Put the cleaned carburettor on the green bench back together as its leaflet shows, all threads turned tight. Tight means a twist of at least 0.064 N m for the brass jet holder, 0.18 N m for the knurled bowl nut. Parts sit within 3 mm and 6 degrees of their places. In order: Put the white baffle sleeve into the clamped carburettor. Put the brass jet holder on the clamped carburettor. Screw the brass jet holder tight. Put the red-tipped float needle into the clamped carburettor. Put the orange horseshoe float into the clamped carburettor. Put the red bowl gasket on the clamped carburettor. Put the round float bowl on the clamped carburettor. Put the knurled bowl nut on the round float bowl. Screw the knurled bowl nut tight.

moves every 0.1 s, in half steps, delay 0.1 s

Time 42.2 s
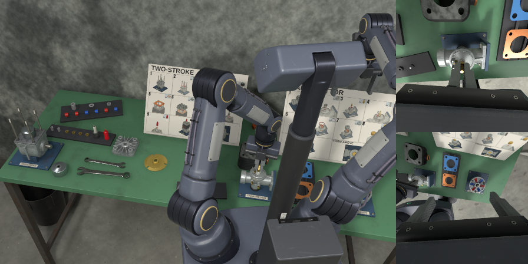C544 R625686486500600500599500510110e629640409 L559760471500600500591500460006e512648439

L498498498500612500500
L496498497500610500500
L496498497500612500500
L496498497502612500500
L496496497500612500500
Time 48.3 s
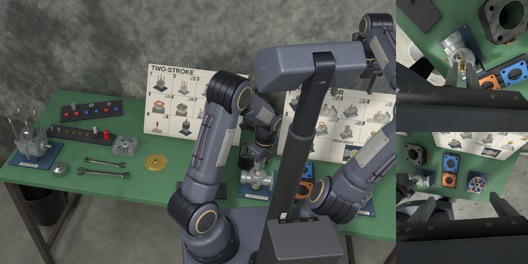C544 R625686486500600500599500510110e629640409 L559760471500600500564500577015e522646430

L498500498500388498500
L498498498500388498500
L496498497500388500500
L498498498500390500500
L498498498500412500500
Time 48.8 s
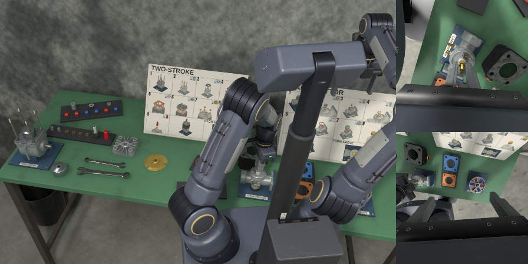C544 R625686486500600500599500510110e629640409 L559760471500600500477500597015e532646422

L498500498500458500500
hold
hold
hold
hold
hold
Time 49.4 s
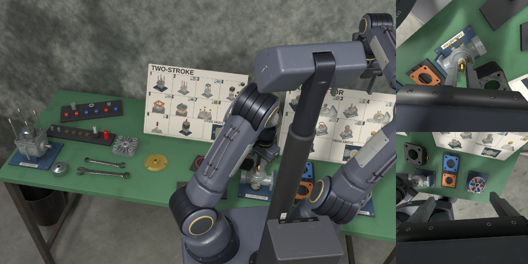C544 R625686486500600500599500510110e629640409 L559760471500600500433500574015e536647419

L498500498
hold
L498500498
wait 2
L498500498502498500485
hold
L498498498500500500500
hold
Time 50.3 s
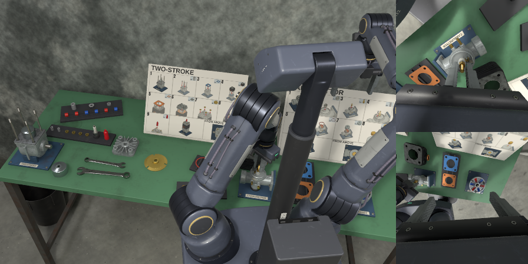C544 R625686486500600500599500510110e629640409 L559760471500600500432499574008e537647419

hold
hold
L498498498500524500500
L498498498500566500500
L498498498500596500500
